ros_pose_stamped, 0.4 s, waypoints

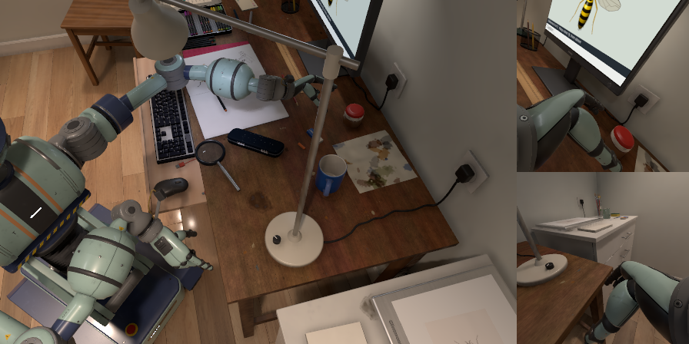R 493 156 776, 30 49 -82, 86 -51 0, 62, tips 15 -6 124, 15 100 125, 6 44 74, -10 40 66. L 565 772 840, 87 16 -46, 19 -98 1, 95, tips 15 8 124, 24 -102 126, 7 -102 125, -10 -40 66. Camera 801 -78 1691, -28 48 -83, 86 51 1
right_pose: {position: {x: 0.4933, y: 0.1558, z: 0.7764}, orientation: {x: -0.830, y: -0.470, z: -0.262, w: 0.148}}
right_gripper: {position: 0.0624}
right_thumb: {thumb_x: 0.0148, thumb_y: -0.0057, thumb_z: 0.1241}
right_index: {index_x: 0.0147, index_y: 0.0997, index_z: 0.1254}
right_middle: {middle_x: 0.0060, middle_y: 0.0436, middle_z: 0.0744}
right_ring: {ring_x: -0.0099, ring_y: 0.0400, ring_z: 0.0657}
left_pose: {position: {x: 0.5648, y: 0.7721, z: 0.8403}, orientation: {x: -0.850, y: -0.083, z: -0.519, w: 0.043}}
left_gripper: {position: 0.0946}
left_thumb: {thumb_x: 0.0152, thumb_y: 0.0079, thumb_z: 0.1243}
left_index: {index_x: 0.0238, index_y: -0.1017, index_z: 0.1256}
left_middle: {middle_x: 0.0065, middle_y: -0.1017, middle_z: 0.1252}
left_ring: {ring_x: -0.0098, ring_y: -0.0403, ring_z: 0.0661}

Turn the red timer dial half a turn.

finished: true
